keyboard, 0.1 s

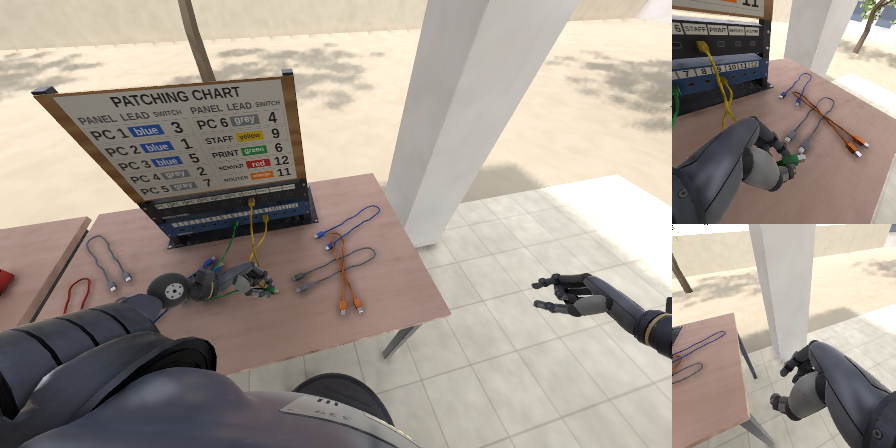R 444 469 196, -58 77 29, 45 0 90, 17, tips 15 25 124, 15 69 126, 6 43 74, -10 40 66, -22 39 60. L -186 583 260, 67 72 -19, -18 -9 -98, 4, tips 16 -32 124, 16 -58 126, 7 -45 63, -10 -43 57, -22 -41 52. Base. Head 18 50. Camera 1461, 0 76 64, 100 0 0

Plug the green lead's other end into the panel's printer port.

L> a1 r3 w4 k2 q2 x4 ring 0 1 1
